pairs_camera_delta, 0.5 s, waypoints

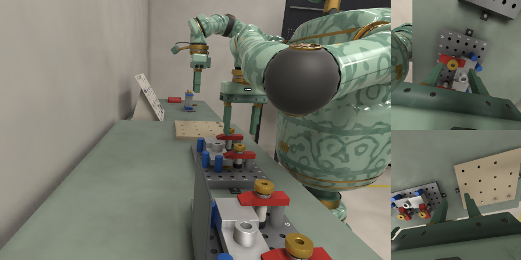R 4 -153 899, -6 96 26, -9 -26 96, 40. L 116 -1 634, -6 97 25, -99 -2 -16, 60. Base. Camera 269, 6 -97 -25

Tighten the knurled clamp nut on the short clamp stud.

R: position x=+0 y=+1 z=-1 rotation rx=-0.3 ry=-0.1 rz=-0.1 | L: position x=-30 y=-61 z=-74 rotation rx=+0.2 ry=-2.7 rz=-1.1 | base forward=+0 left=+0 turn_left=+0.0
